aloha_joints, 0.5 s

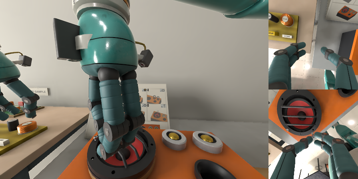R joints 99 26 -67 110 -86 95 56, 312 57 205, 1 2 -100, -66 -75 -2, 3, tips 0 -10 145, 12 11 146, -12 9 145. L joints 67 95 -52 133 -97 79 -27, 389 326 199, 29 6 -95, 8 -100 -4, 40, tips 0 29 146, 12 -28 147, -12 -28 147. Torso joints 478. Base. Camera 200 9 291, 98 9 -15, 10 -100 0
[1.177, 1.665, -0.907, 2.325, -1.687, 1.379, -0.474, 0.32, 0.000, 0.029, 0.146, 0.012, -0.028, 0.147, -0.012, -0.028, 0.147, 1.735, 0.460, -1.162, 1.925, -1.504, 1.652, 0.979, 0.02, 0.000, -0.010, 0.145, 0.012, 0.011, 0.146, -0.012, 0.009, 0.145, 0.478, 0.000, 0.000, 0.000]

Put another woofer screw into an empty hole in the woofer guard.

[1.177, 1.665, -0.906, 2.325, -1.687, 1.379, -0.475, 0.32, 0.000, 0.028, 0.146, 0.012, -0.028, 0.147, -0.012, -0.028, 0.147, 1.703, 0.450, -1.193, 1.925, -1.539, 1.629, 0.968, 0.01, 0.000, -0.009, 0.145, 0.012, 0.009, 0.146, -0.012, 0.009, 0.145, 0.478, 0.000, 0.000, 0.000]
